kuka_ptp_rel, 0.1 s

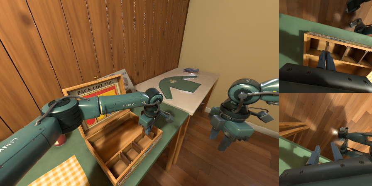R joints -23 126 20 124 -64 67 -48, 358 -300 173, -1 1 -100, -100 0 1, 36. L joints 88 -1 -92 71 -96 90 -63, 486 -61 95, 7 5 -100, -71 70 -1, 5. Torso joints 351. Base. Camera 121 -3 507, 88 -3 -46, -4 -100 0

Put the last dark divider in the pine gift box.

L: PTP_REL {A1 -0.42, A2 0.27, A3 0.16, A4 -0.28, A5 0.27, A6 -0.39, A7 -0.57}
L: GRIP(0.0)
